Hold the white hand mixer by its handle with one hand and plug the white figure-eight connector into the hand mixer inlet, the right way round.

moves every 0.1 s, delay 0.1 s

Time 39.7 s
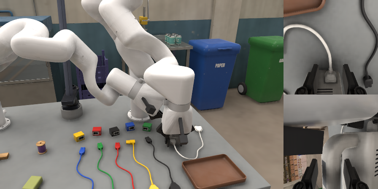C524 R528606438585548481450587497044e399535453 L526625417498599512400499491040e458505463

R490494503 L501483495e490505506
R492495501 L501487497e494502505
hold
L500499500
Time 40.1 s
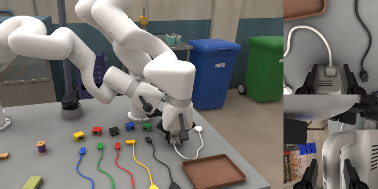C524 R525604439586548481450587497044e397532452 L526620416498599512400499492040e453508464

R500500501
hold
hold
R491496500 L502491496
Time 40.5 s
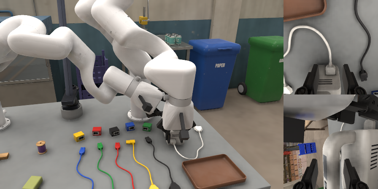C524 R525604439585548481450587497044e397532452 L526620416498599512400499491040e453508464

R481492499 L505481492
R471488495 L510470484
R465489491 L513467481e503500494
R461490488 L517464477e507498489
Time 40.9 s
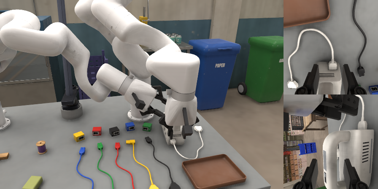C524 R517601438586548481450587497044e394527450 L528612412498599512400499491040e452508465

R462490487 L518466477e511497488
R466492489 L516470480e513495489
R473493491 L512476484e511496492
R484496495 L507486491
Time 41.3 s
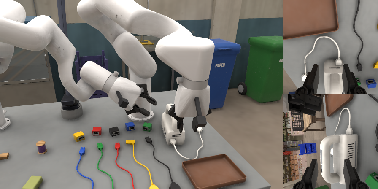C524 R503598434586548480451587497044e385517444 L535600404498599512400499491040e456507461

hold
L500500500
hold
hold
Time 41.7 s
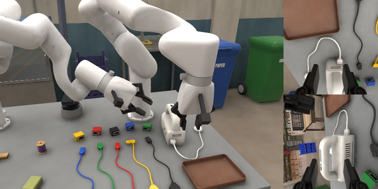C524 R500597433586548481450587497044e382515442 L536597402498599512400499491040e458506460

R500500500
hold
hold
hold
